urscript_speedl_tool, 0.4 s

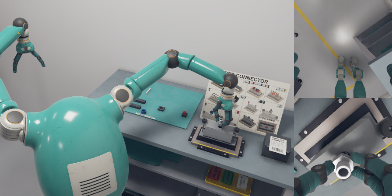R 404 898 1177, -1 100 0, 52 0 -86, 22, tips 0 -20 145, 12 19 146, -12 19 146. L -612 758 1429, 0 100 0, 89 0 46, 126, tips 0 75 145, 12 -74 147, -12 -74 147. Base. Camera 1031, 2 55 84, 100 -4 0

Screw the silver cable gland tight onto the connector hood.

speedl(in_tool([0.001, 0.003, 0.004, 0.00, 0.00, 0.00]), a=5) # right
rq_move(239) # right
set_thumb([0.000, 0.000, 0.000]) # right
set_index([0.000, 0.000, 0.000]) # right
set_middle([0.000, 0.000, 0.000]) # right
speedl(in_tool([0.000, 0.000, 0.000, 0.00, 0.00, 0.00]), a=5) # left
rq_move(0) # left
set_thumb([0.000, 0.000, 0.000]) # left
set_index([0.000, 0.000, 0.000]) # left
set_middle([0.000, 0.000, 0.000]) # left
set_base([0.000, 0.000, 0.000])
